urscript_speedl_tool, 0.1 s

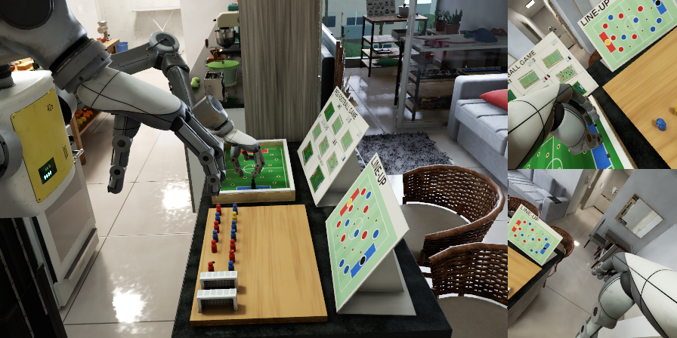R -122 247 470, 0 100 0, 100 0 0, 104, tips 9 -10 133, 25 112 135, 7 113 135, -11 113 131. L -50 625 1210, 0 100 0, -100 0 6, 23, tips 15 -31 134, 26 -70 135, 7 -70 135, -11 -44 71. Base. Camera 730, -2 45 89, 100 5 0

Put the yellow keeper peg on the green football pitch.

speedl(in_tool([-0.001, 0.003, 0.001, 0.00, 0.00, 0.00]), a=5) # right
rq_move(0) # right
set_thumb([0.000, 0.000, 0.000]) # right
set_index([0.000, 0.000, 0.000]) # right
set_middle([0.000, 0.000, 0.000]) # right
set_ring([0.000, 0.000, 0.000]) # right
speedl(in_tool([0.202, 0.022, -0.016, -0.03, 0.00, 0.68]), a=5) # left
rq_move(198) # left
set_thumb([0.000, 0.000, 0.000]) # left
set_index([0.000, 0.000, 0.000]) # left
set_middle([0.000, 0.000, 0.000]) # left
set_ring([0.000, 0.000, 0.000]) # left
set_base([0.000, 0.000, 0.00])
